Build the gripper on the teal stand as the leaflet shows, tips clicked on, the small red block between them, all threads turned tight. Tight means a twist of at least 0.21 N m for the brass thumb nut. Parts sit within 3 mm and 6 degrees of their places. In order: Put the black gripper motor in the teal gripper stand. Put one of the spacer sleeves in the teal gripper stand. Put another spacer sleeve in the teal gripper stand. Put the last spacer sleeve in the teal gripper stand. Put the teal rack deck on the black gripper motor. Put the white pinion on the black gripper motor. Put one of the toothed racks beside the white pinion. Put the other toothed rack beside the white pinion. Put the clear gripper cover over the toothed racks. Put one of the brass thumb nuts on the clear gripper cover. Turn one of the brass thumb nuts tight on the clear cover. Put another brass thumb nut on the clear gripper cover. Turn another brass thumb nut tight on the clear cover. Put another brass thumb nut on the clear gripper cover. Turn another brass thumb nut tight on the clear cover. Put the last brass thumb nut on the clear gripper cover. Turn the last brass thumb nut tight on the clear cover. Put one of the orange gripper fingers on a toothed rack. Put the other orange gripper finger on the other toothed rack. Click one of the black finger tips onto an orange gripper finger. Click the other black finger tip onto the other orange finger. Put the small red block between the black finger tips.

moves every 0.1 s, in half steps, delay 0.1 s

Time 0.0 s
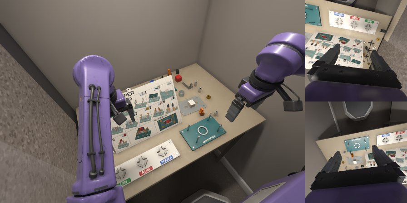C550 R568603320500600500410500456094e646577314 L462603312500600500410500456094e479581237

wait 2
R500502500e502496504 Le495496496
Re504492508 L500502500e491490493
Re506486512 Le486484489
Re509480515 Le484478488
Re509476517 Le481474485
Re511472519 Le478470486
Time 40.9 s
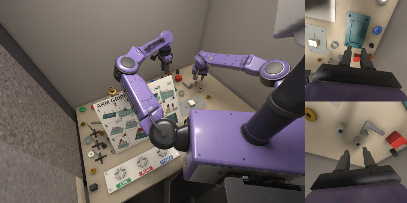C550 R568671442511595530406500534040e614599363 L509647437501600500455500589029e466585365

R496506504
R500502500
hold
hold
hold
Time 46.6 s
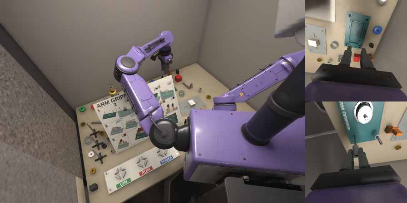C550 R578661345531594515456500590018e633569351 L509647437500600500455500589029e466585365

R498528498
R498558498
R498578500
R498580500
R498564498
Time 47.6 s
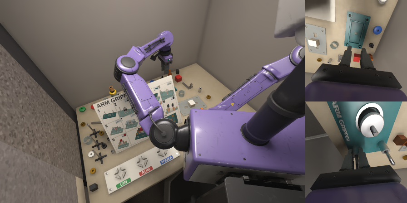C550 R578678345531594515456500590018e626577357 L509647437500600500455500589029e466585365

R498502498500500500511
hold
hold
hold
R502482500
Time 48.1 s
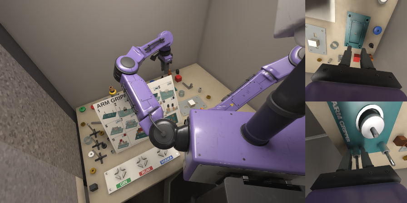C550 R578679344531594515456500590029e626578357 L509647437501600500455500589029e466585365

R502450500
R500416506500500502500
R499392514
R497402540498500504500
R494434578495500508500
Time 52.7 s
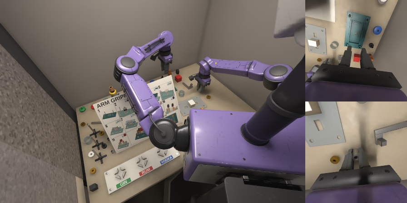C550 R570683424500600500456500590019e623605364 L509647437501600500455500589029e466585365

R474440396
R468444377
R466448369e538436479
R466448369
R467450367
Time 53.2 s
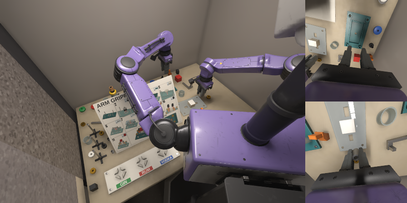C550 R564670402499600501456499590019e633592361 L509647437501600500455500589029e466585365

R467452367
R467458365
R467466363
R467472363
R465476361
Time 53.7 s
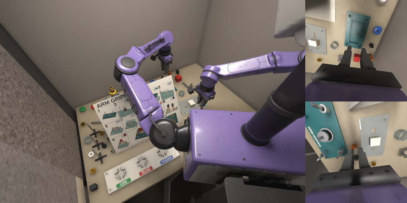C550 R557661374500600500456500590019e636582358 L509647437501600500455500589029e466585365

R465478361
R465480361
R465480361
R466480369
R469482381
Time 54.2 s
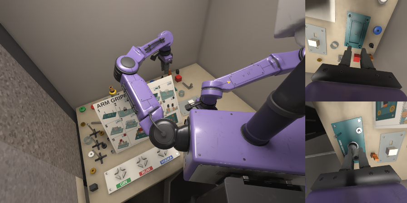C550 R549657345500600500456500590019e630578356 L509647437500600500455500589029e466585365

R479490414
R488498451
hold
hold
hold
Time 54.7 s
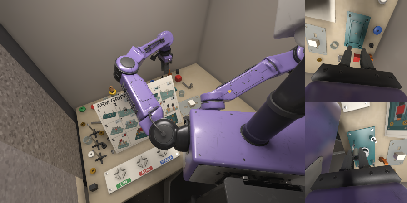C550 R546655331500600500456500590019e623577356 L509647437501600500455500589029e466585365

hold
hold
B497500505
B491500519
L498498496 B483499536
R497498494 B478499546
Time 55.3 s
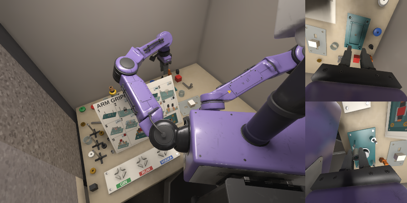C550 R545655330499600499455501589019e621577356 L506647435500600500453500588029e464585361

L493496491 B478499543
B485500529
hold
L510504512
hold
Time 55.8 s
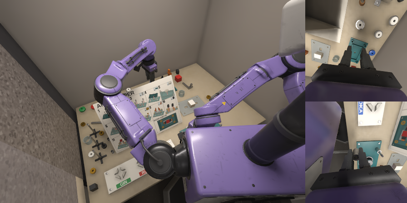C550 R538655317500600500444500583019e611577354 L486646416501600501443500582029e454585340

hold
hold
hold
hold
hold
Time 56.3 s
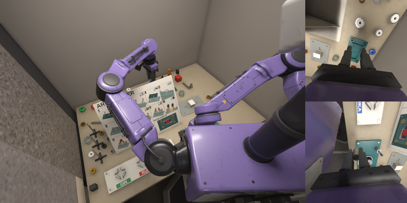C550 R538655318500600500444500583019e611577354 L487647418501600500443500582029e455585341

hold
hold
hold
R513502515500494500500
R525504534500488500500
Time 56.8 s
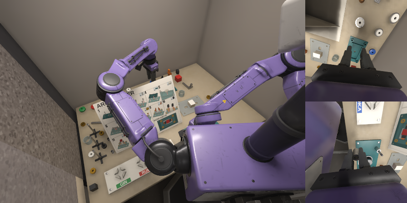C550 R538655318500600499444500583019e611577354 L487647418501600500443500582029e455585341

R533506546500484500500
R533506546500484498500
R525504536502486498500
R519502527502490498500
hold
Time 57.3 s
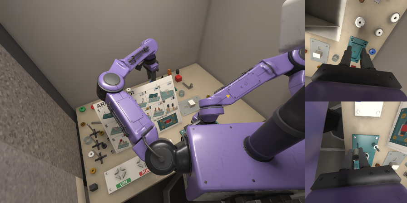C550 R544656326500600499436501577019e619577355 L487647418500600500443500582029e455585341

R505500507
hold
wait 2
R500500500
hold
hold
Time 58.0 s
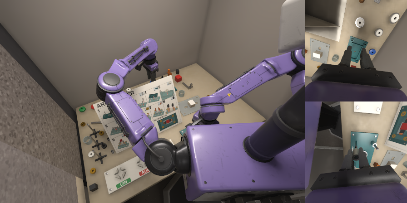C550 R545656328500600500435500576019e621577355 L487647418500600500443500582029e455585341

R500520500
R500538500
R500546500
R500538500
R502524500
hold
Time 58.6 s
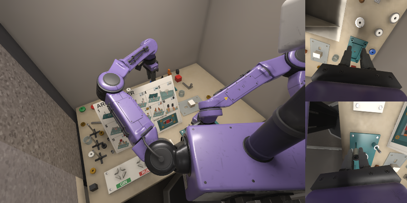C550 R545663328501600500435500576019e619580356 L487647418500600500443500582029e455585341

R500504498
hold
hold
hold
R500528500
R500558500
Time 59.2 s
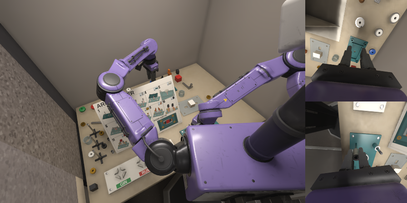C550 R545664328500600500435500576019e619580357 L487647418500600500443500582029e455585341

R500578500
R500578500
R500564500
R500546498
R500526498
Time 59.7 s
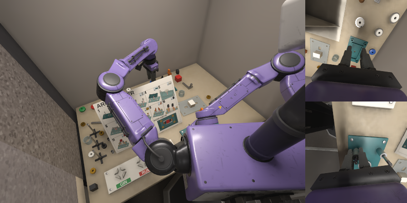C550 R545678328500600500435500576019e614587359 L487647418500600500443500582029e455585341

hold
hold
hold
R500502500500500500510 L500470500
R500498500 L500438500
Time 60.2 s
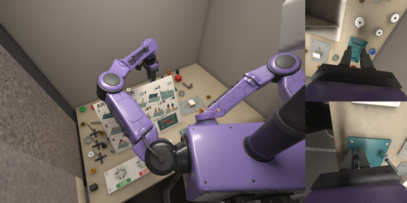C550 R545681328500600500435500576019e613588359 L487647418500600500443500582029e455585341

R500476500 L500404500
R500448498 L500386498
R500422498 L500376498e524460495
R500410500 L500374498
R500412500 L500376498
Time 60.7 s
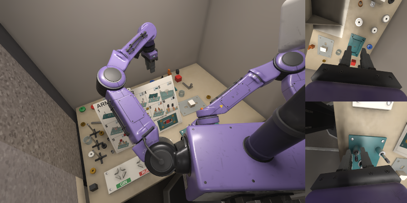C550 R545672328500600500435500576029e616585358 L487626418501600501443500582029e458578339

R500422500 L500380498
R500440500 L500390498
R500458500 L500404500
R500476500 L500426500
L502448500
